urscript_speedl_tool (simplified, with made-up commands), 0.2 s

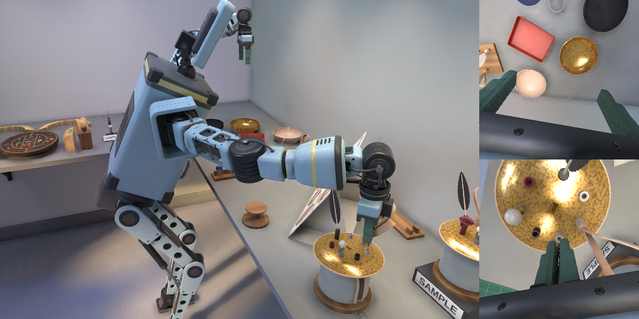R 324 568 732, 5 100 -2, 49 0 87, 5. L 26 352 1872, 0 100 0, -26 0 97, 110. Base. Camera 774, 0 44 90, 100 -1 0

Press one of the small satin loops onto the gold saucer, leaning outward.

right: speedl(in_tool([0.000, 0.000, 0.000, 0.00, 0.00, 0.00]), a=5)
right: rq_move(255)
left: speedl(in_tool([0.000, 0.000, 0.000, 0.00, 0.00, 0.00]), a=5)
left: rq_move(0)
set_base([0.000, 0.000, 0.00])
